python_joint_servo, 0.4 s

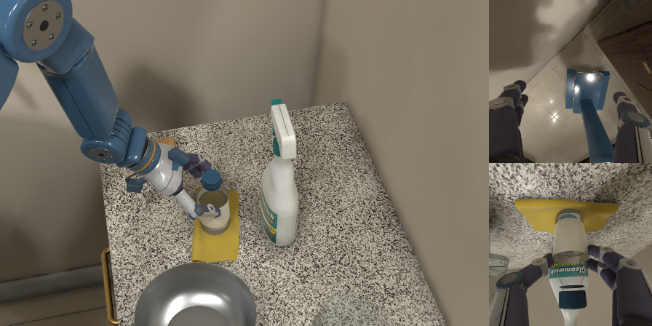R joints 128 5 114 -118 -36 72, 564 -364 89, 41 -52 -75, 79 61 1, 45, tips 0 -31 145, 12 32 146, -12 30 146. L joints 158 0 127 0 -30 90, 434 225 189, 0 0 -100, 0 -100 0, 126, tips 0 75 145, 12 -74 147, -12 -74 147. Torso joints 790. Camera -24 -802 1045, 55 34 -76, 54 -84 0
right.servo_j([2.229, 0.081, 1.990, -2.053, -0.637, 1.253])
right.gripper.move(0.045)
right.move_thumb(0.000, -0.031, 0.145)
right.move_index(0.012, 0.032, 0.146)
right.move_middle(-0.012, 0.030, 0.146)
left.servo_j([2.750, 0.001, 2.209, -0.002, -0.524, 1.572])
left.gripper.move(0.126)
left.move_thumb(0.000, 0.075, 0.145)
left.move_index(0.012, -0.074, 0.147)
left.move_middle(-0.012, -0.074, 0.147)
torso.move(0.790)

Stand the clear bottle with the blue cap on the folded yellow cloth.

right.servo_j([2.228, 0.080, 1.989, -2.051, -0.636, 1.251])
right.gripper.move(0.068)
right.move_thumb(0.000, -0.045, 0.145)
right.move_index(0.012, 0.045, 0.147)
right.move_middle(-0.012, 0.045, 0.147)
left.servo_j([2.749, 0.001, 2.208, -0.002, -0.525, 1.572])
